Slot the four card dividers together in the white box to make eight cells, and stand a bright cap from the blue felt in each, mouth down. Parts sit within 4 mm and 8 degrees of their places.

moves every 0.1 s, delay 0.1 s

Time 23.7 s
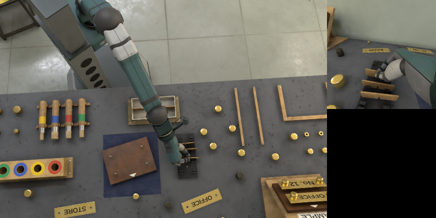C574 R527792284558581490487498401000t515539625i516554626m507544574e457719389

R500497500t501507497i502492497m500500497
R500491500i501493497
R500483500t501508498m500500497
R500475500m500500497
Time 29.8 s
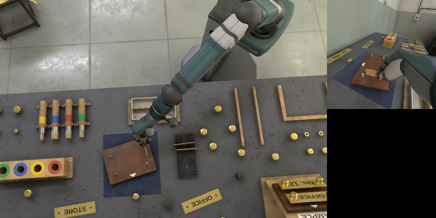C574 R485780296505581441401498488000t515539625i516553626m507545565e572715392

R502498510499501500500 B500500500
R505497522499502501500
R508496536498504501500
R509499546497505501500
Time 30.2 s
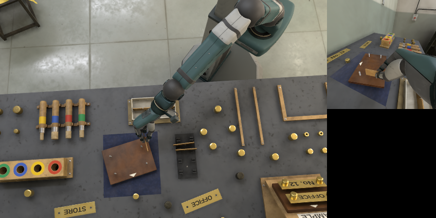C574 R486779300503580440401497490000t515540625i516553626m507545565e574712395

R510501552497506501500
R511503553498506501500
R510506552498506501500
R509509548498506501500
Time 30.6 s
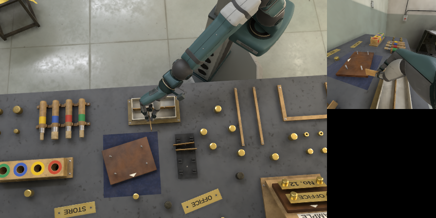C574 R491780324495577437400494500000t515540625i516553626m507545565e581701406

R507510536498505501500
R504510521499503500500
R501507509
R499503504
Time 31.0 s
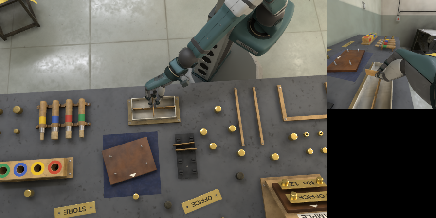C574 R493783336490575435400493507000t515540625i516553626m507545565e586697413

R500501502500500500500
hold
hold
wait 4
R500501500500501497500
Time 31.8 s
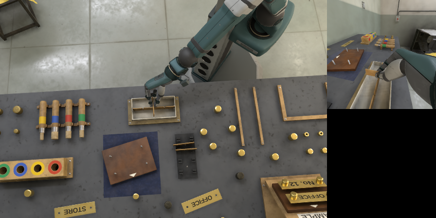C574 R493784337490576435400493507000t515540625i516553626m507545565e586697413

R500503499501502494500
R500505499501502495500
R500506500
R500505501
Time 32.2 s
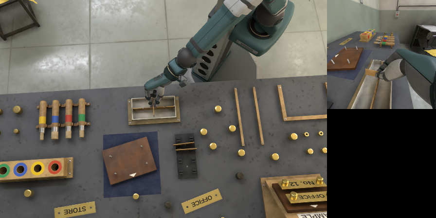C574 R493785337493576436400499509000t515540625i516553626m507545565e585697413

R500503501
R500503501501500500500
R500503500502499500500
R500503498504497501500
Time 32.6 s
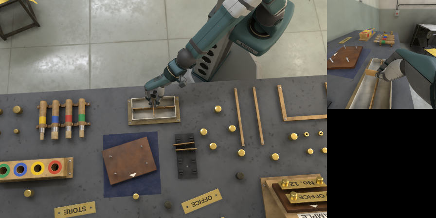C574 R493787338494577436400499509000t515540625i516553626m507545565e584698412

R500503497506496501500
R500503498505497500500
R499503499502499500500
R500503500
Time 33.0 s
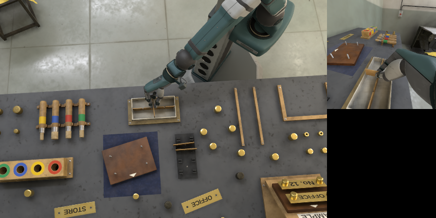C574 R493788337496581441400498504000t515540625i516553626m507545565e584698412

hold
hold
Rt501505498i501495498
Rt500502499i500498499
Rt500499500i500501500
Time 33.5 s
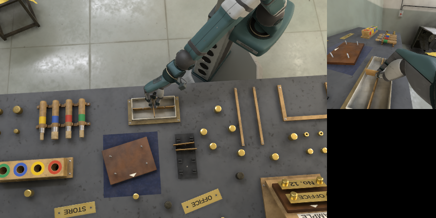C574 R493789337496581441400498504000t515540625i516553626m507545565e583699411

Rt500497500i500503500
Rt500495500i500505500
Rt500491500i499509499m500500502
Rt499490500i499507500m500497505
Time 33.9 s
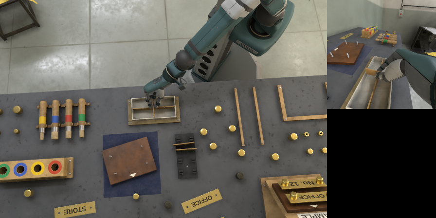C574 R493789337496581441400498504000t516538624i516556626m507545565e583699411

Rt499491500i499504500m500498505
Rm500500503
Rt499499500m500500502
R500498500t500503500m500500502
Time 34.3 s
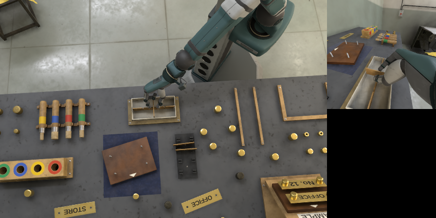C574 R493789337496581441400498504010t515528624i515562625m507543569e583699411

R500493500501499501500t500502500i500499500m499500504
R500489500502498501500t501505499i501495499m499501502
R500490499506494503500t501506499i501493498m500501498
R500493499510490505500t500501500i500499500m500501501
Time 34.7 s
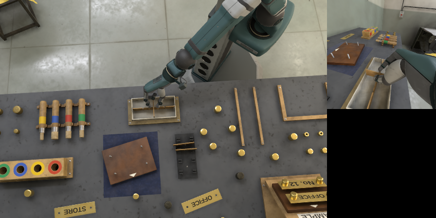C574 R493787337496582442400497503007t515530624i516561625m506543573e584698412

R501494499512488507500t500503499i500498499m500500501
R502495499512488507500t499498501i499505501m500500502
R503496499512488507500m500500502
R503497499512488506500
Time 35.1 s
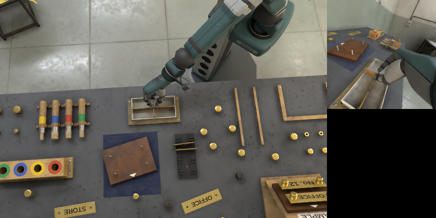C574 R494784337497590456402489485002t516534623i516558624m506544573e585698412

R504497500512487506500
R504497500512487507500
R504498500511487507500
R504499500511487506500
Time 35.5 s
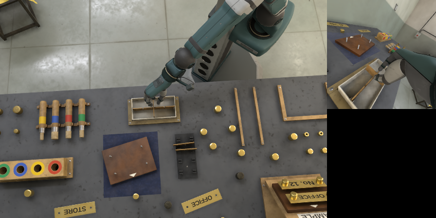C574 R495783338495596472408485465006t515531624i515562625m506544575e586697413

R504500500511487506500
R504501500510488506500
R503501500508491504500
R502501500506494503500
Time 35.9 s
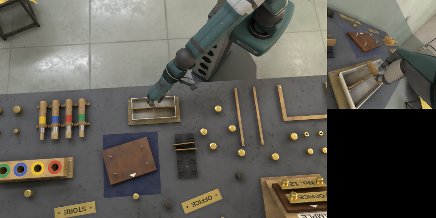C574 R497783339489598486418483446006t515531624i515562625m506544575e587697412

hold
R500500500501499501500
R500500500500500500500
hold
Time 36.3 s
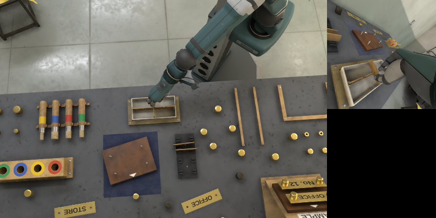C574 R497784339487599491422484440006t515531624i515562625m506544575e587697412

hold
R501502500
R502505500
R501507500
R501508500
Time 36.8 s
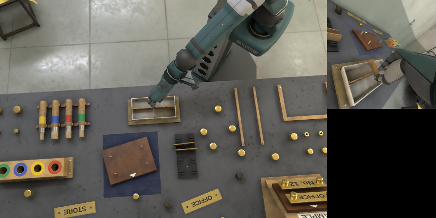C574 R497785339488599490422484440006t515531624i515562625m506544575e587697412

R500507500
R500506499
R500503499
R500501500
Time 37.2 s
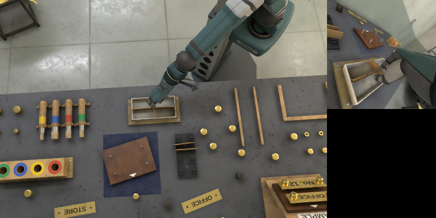C574 R497788339488599490422484440006t515531624i515561625m506544575e586698411

hold
hold
R500502500
R500505500
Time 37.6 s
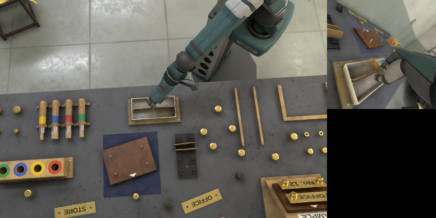C574 R497788339488599490422484440006t515531624i515561625m506544575e586698411

R500506500
R500505500
R500503500
R500503500
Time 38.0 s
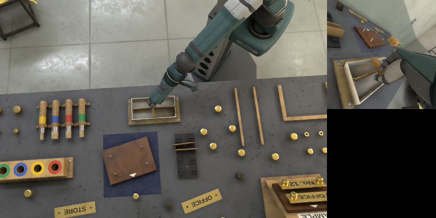C574 R497790339487599490422484440006t515531624i515562625m506544575e585698411

hold
hold
R501494500
R502487500
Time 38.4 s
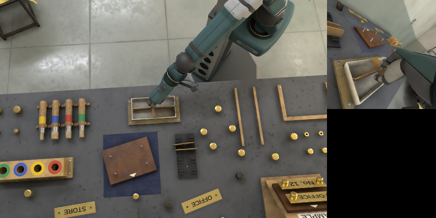C574 R497790339487599490422484440006t515531624i515562625m506544575e585698410

R502486500497502500500
R501491501493505500500
R500496502489508500500
R500498502486510500500
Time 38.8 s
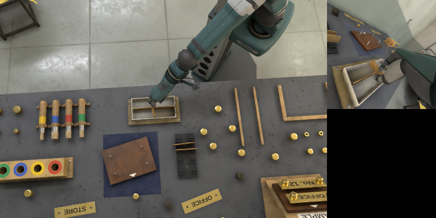C574 R498785339487598484419480445006t515531624i515562625m506544575e587697412

R500499502484511500500
R499500502484510500500
R499500502484510500500
R499500502484509499500
